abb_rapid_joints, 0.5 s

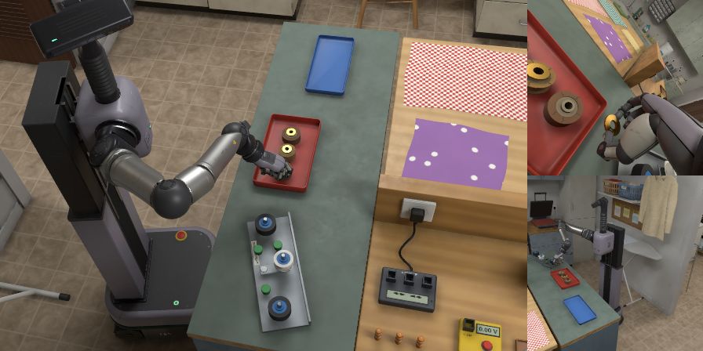R joints 119 50 58 124 -119 -71 94, 485 -120 978, 2 0 -100, 97 -23 2, 14, tips 14 21 90, 14 57 92, 5 38 53, -8 35 47. Torso joints 777. Base. Camera 528 -1162 2381, -5 60 -80, 100 -1 -7
MoveAbsJ [119.2,50.0,58.4,124.4,-119.5,-71.1,93.8], vmax, fine, tool0;
g_MoveTo 14.1;
Set_thumb [14.4,20.8,90.3];
Set_index [14.2,57.3,91.6];
Set_middle [5.3,37.7,53.1];
Set_ring [-8.4,34.6,47.4];
Set_torso [776.6];
Set_base [0.0,0.0,0.0];

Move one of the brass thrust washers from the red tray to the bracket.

MoveAbsJ [129.8,78.2,52.8,129.9,-119.1,-72.9,72.2], vmax, fine, tool0;
g_MoveTo 0.4;
Set_thumb [14.8,27.4,88.2];
Set_index [15.3,50.0,89.2];
Set_ring [-8.4,35.5,46.5];
